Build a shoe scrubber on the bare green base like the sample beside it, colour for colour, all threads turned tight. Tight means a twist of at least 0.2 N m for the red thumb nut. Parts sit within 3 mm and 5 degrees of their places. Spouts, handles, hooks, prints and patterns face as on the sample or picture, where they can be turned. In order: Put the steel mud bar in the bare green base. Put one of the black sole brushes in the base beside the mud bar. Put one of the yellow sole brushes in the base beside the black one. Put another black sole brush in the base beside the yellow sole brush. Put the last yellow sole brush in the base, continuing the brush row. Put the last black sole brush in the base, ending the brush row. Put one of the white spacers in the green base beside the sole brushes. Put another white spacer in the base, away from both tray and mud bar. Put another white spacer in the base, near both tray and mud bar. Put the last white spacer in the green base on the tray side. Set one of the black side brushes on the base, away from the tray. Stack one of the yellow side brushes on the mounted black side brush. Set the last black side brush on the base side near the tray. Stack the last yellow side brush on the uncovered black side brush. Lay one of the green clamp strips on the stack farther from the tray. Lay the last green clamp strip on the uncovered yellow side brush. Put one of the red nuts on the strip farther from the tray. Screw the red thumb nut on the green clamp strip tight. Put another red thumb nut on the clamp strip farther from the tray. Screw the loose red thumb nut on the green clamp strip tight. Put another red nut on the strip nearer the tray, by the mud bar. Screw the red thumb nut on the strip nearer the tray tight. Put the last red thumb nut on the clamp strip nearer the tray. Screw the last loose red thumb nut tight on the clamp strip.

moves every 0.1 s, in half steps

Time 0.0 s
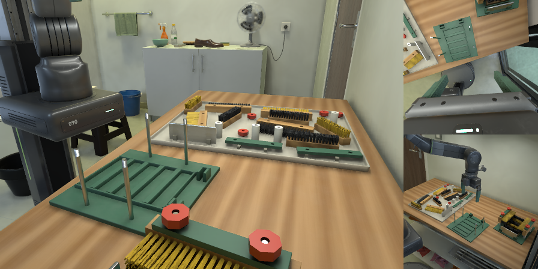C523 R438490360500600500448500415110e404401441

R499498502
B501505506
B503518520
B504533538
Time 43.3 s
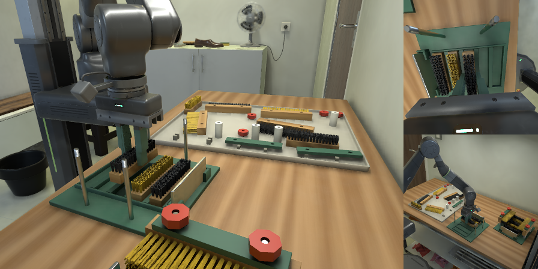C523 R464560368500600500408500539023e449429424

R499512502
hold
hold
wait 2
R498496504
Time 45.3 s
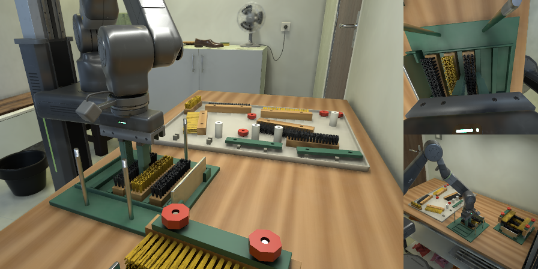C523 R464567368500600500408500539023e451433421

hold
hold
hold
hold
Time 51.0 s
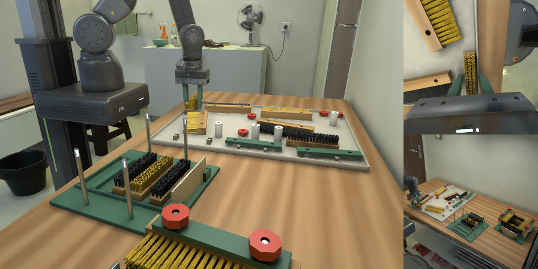C523 R486568489500600500404500528037e472419502

hold
hold
hold
hold
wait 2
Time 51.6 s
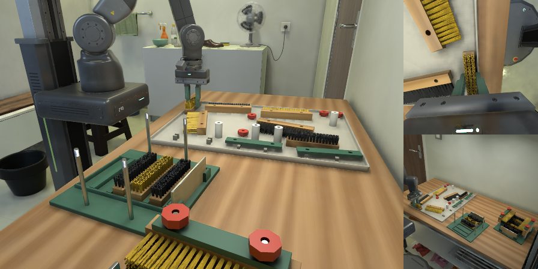C523 R486568489500600500404500528023e472419502

R498488499500500500490
R498476499
R495458491
R494446480
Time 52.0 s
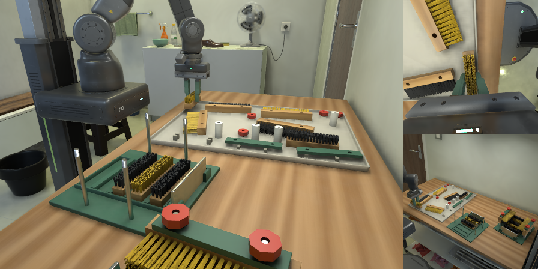C523 R486563488500600500404500528023e466415501

R486450451
R478462425500502500500
R475468408500504500500
R475468404
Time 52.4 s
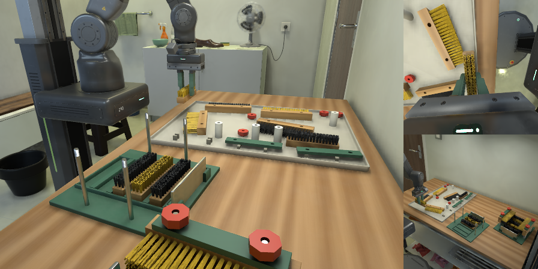C523 R482554473500600501404500529023e455408489

R474468401498502499500
R472468400497504501500
R472468400
R474468401499502502500
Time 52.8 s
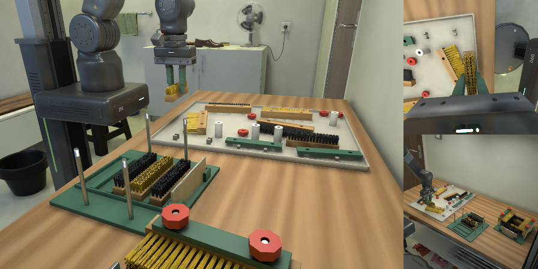C523 R476546449500600501405500531023e445405478

R474468401500502500500
R474468401498502499500
R474468401497504501500
R474470401
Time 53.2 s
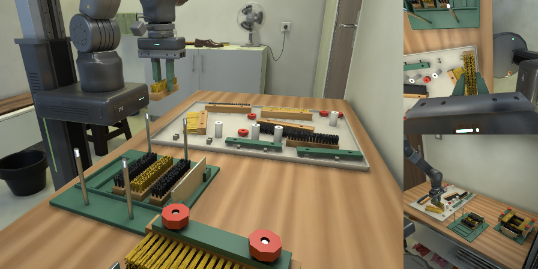C523 R470539428501600501406500534023e439404470

R474474401499502502500
R474478401497502501500
R473486399497504501500
R474494397
